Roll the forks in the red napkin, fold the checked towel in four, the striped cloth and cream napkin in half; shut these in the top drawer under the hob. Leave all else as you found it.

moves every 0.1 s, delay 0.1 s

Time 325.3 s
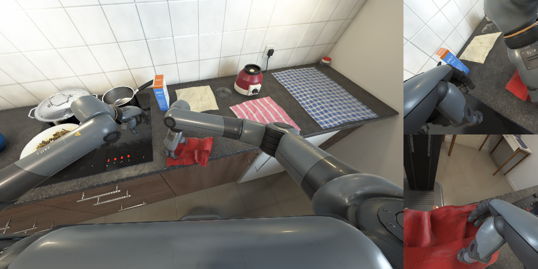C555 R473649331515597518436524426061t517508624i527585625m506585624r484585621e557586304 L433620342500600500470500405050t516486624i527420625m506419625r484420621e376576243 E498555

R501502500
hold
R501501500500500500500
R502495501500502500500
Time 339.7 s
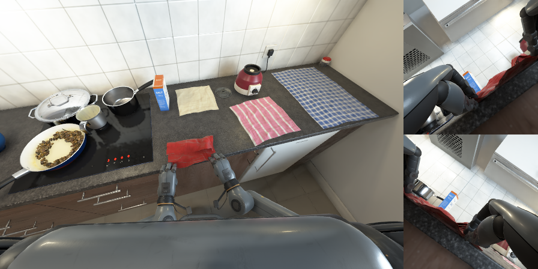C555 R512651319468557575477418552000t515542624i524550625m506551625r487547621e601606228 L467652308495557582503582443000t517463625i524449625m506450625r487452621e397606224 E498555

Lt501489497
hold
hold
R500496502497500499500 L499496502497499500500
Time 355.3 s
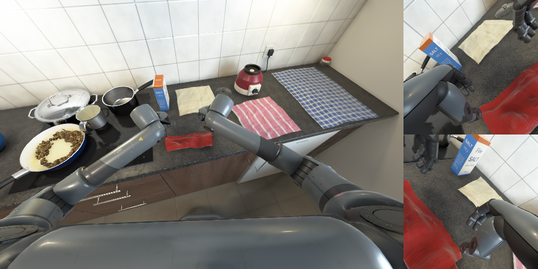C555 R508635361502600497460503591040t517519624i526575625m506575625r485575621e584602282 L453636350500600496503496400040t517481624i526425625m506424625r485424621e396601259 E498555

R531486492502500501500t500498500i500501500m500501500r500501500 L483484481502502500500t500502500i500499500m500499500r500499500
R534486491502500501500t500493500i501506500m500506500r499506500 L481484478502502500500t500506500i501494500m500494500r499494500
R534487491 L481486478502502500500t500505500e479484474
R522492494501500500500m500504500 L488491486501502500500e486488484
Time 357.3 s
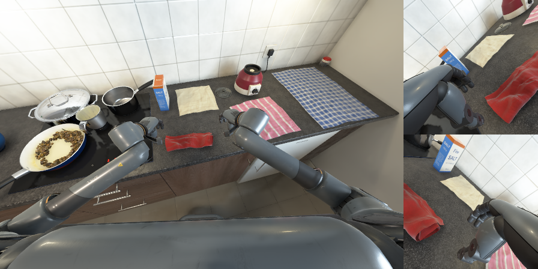C555 R531629350498599516470484594060t516509624i527585625m506585625r484585621e602602260 L451629338502599516494516401060t517491624i527415625m506415625r484415621e388597241 E498555

R520502479513509503500i500503500m500503500 L520503491513503498500t500503500m500497500
R520502479513509502500t500496500i500503500m500503500r500503500 L520503491513504499500t500503500i500497500m500497500r500497500
R521501478513510502500i500503500m500503500r500503500 L520502491513504499500t500503500i500497500m500497500r500497500
R522501477514510503500t500497500i500503500m500503500r500503500e492500444 L520501490514504498500t500503500i500497500m500497500r500497500
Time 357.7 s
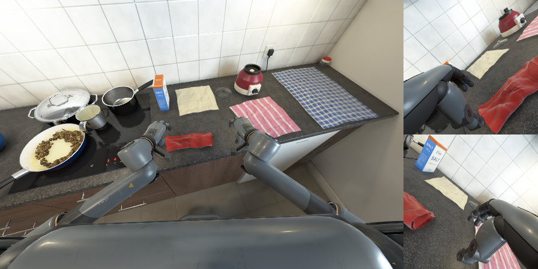C555 R540629341498593536484464592067t516505624i527588625m506589625r484588621e604604237 L460629334505594535490535407066t516495624i527412625m506412625r484412621e392602231 E498555

R522502478514510503500t501497500i500503500m500503500r500503500e486499443 L520502490514504499500t500503500i500497500m500497500r500497500e514509477
R521502478513509502500t501497500i500503500r500503500e476500442 L520502491513504499500t500503500i500497500m500497500r500497500e516509478
R519503480512509502500m500502500e470500446 L519502492512504499500r500498500e517509478
R512503488508506501500e478499466 L511502494508502499500i500499500e511505486
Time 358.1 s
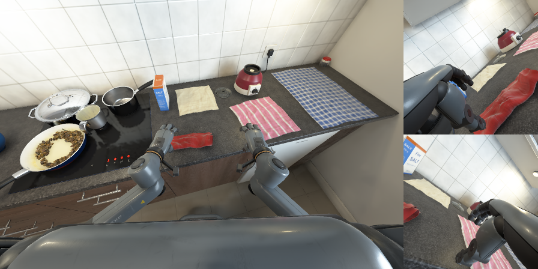C555 R549629332500584554499446584073t517502624i528592625m506592625r483592621e598604212 L469630331509584553485554417074t516498624i528408625m506408625r483408621e399607221 E498555

R504502496e491500488 Le504501495
Re498500498
hold
hold
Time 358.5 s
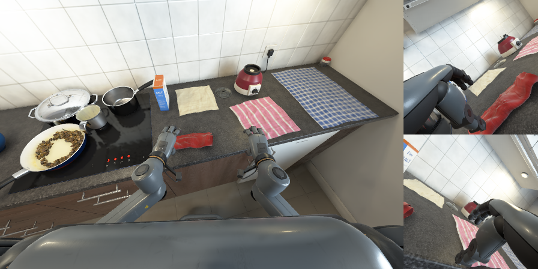C555 R551630330502582558502442582075t517501624i528592625m506593625r483593621e592604203 L471630330510582557485558420075t516499624i528408625m506408625r483407621e402608217 E498555

hold
hold
hold
hold
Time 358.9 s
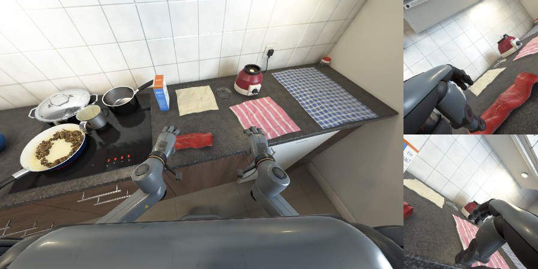C555 R551630330502582558502442582075t517501624i528592625m506593625r483593621e592604204 L471630330510582557485558420075t516499624i528408625m506408625r483407621e402608218 E498555

B500500498
B500500494
B500500486
B500500478
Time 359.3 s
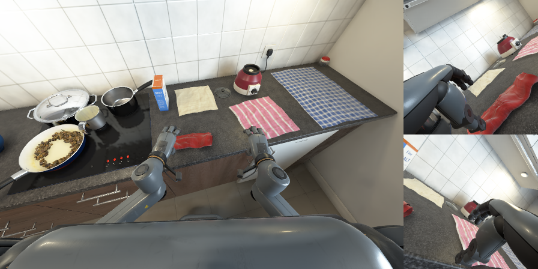C555 R551630330502582558502442582075t517501624i528592625m506593625r483593621e593604204 L471630330510582557485558420075t516499624i528408625m506408625r483407621e402608217 E498555

R501500500 B500500471
B500500465
B500500459
R500500499 B500500453
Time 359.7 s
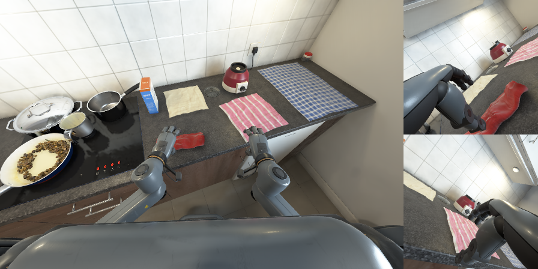C555 R551630330502582558502442582075t517501624i528592625m506593625r483593621e592604203 L471630330510582557485558420075t516499624i528408625m506408625r483407621e402608218 E498555

B500500448
L501499500 B500500443
R501500500 B500500438
B500500432
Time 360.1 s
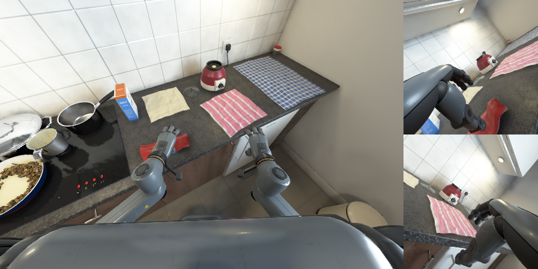C555 R551630329502582558502442582075t517501624i528592625m506593625r483593621e593604205 L471630330510582557485558420075t516499624i528408625m506408625r483407621e402608215 E498555

B500500428
B499500425
B499500422
B500500419
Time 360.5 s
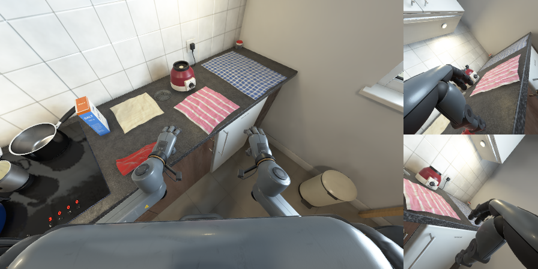C555 R552630329502582558502442582075t517501624i528592625m506593625r483593621e593604206 L471630330510582557485557420075t516499624i528408625m506408625r483407621e402608215 E498555

L500500500500501500500 B500500417
B500500416
B500500415
B500500415
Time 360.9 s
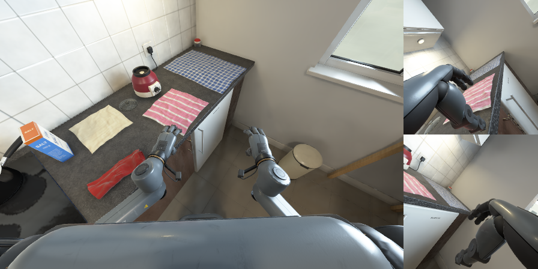C555 R552630329502582558502442582075t517501624i528592625m506593625r483593621e593604206 L471630330511582556484557420075t516499624i528408625m506408625r483407621e402608215 E498555

L501500499 B499500416
B499500417
B500500419
B500500421
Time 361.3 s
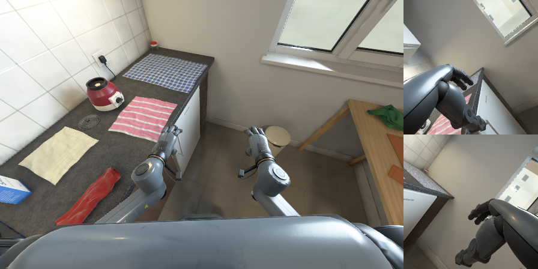C555 R552630330502582558502442582075t517501624i528592625m506593625r483593621e593604206 L471630330511582556484557420075t516499624i528408625m506408625r483407621e402608215 E498555

B500500424
B500500428
B500500432
B500500436
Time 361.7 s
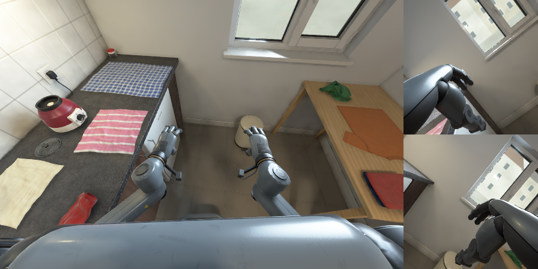C555 R552630329502582558502442582075t517501624i528592625m506593625r483593621e593604205 L471630330511582556484557420075t516499624i528408625m506408625r483407621e402608215 E498555

L499500500 B500500441
B499500447
L499500500 B499500453
B500500459
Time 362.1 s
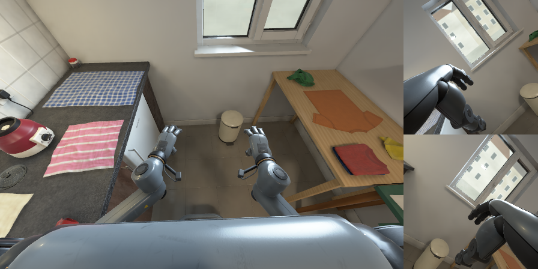C555 R552630329502582558502442582075t517501624i528592625m506593625r483593621e593604205 L471630330511582556484557420075t516499624i528408625m506408625r483407621e401608216 E498555

B500500465
R499500501 B500500472
L499500500500499500500 B500500478
B500500486
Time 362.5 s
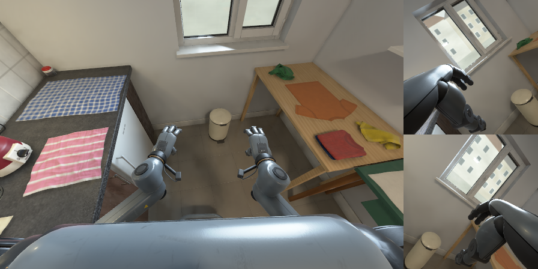C555 R551630330502582558502442582075t517501624i528592625m506593625r483593621e592604204 L471630330511582556484557420075t516499624i528408625m506408625r483407621e401608217 E498555

R499500500 B500500493
hold
hold
hold
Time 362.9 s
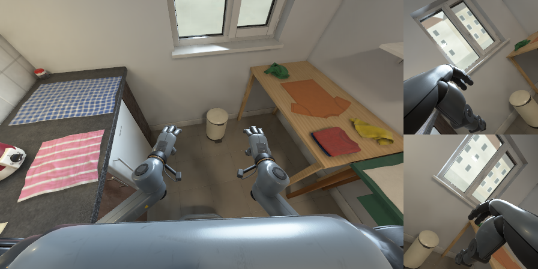C555 R551630330502582558502442582075t517501624i528592625m506593625r483593621e592604204 L471630330510582557485557420075t516499624i528408625m506408625r483407621e402608218 E498555

R485500498
R469499496
R463499496
R462499497e483514509
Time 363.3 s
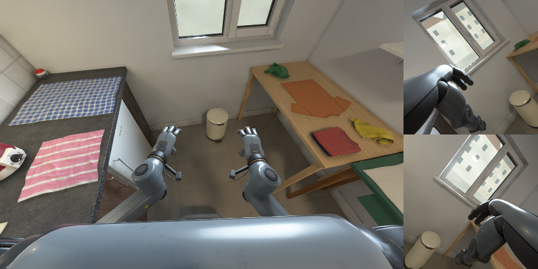C555 R542630329502582558502442582075t517501624i528592625m506593625r483593621e588607204 L471630330510582557485557420075t516499624i528408625m506408625r483407621e402608218 E498555

R463499497
R467500496500499501500
R480500497
hold
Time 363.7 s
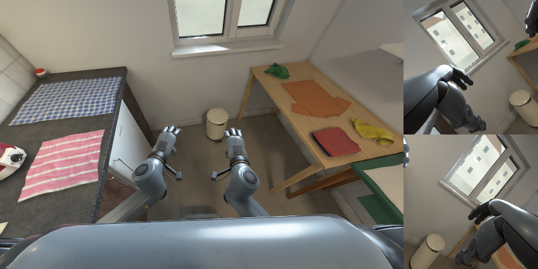C555 R528630327501582558502442582075t517501624i528592625m506593625r483593621e580613208 L471630330510582557485557420075t516499624i528408625m506408625r483407621e402608217 E498555

hold
L501500500
hold
hold
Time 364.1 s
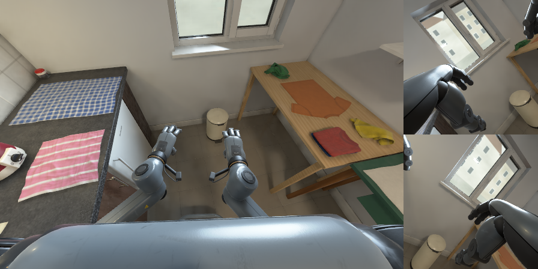C555 R527630327501582558502442582075t517501624i528592625m506593625r483593621e579613208 L471630330510582557485557420075t516499624i528408625m506408625r483407621e402608218 E498555

hold
R500501501
hold
hold
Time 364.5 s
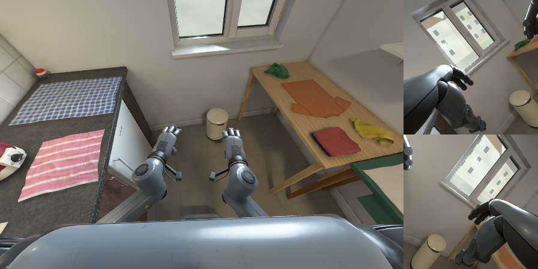C555 R527630327501582558502442582075t517501624i528592625m506593625r483593621e579613208 L471630330510582557485558420075t516499624i528408625m506408625r483407621e402608218 E498555

hold
L499500500 B502500499
B507500497
B514500494
